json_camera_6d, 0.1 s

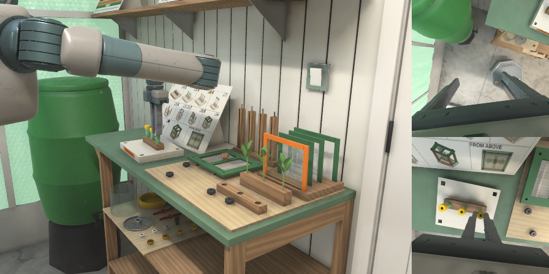R -192 -23 1423, 0 96 27, 56 22 -80, 21. L -772 -282 1471, 0 96 26, 86 14 -50, 128. Base. Camera 456, 0 -96 -26
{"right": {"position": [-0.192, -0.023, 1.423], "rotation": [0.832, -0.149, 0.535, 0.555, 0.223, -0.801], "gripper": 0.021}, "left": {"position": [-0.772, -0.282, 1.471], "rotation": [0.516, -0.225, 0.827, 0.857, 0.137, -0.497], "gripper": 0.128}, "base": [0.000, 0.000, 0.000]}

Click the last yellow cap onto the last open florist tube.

{"right": {"position": [-0.192, -0.023, 1.422], "rotation": [0.831, -0.149, 0.535, 0.556, 0.221, -0.801], "gripper": 0.044}, "left": {"position": [-0.772, -0.282, 1.471], "rotation": [0.516, -0.226, 0.827, 0.857, 0.138, -0.497], "gripper": 0.128}, "base": [0.000, 0.000, 0.000]}
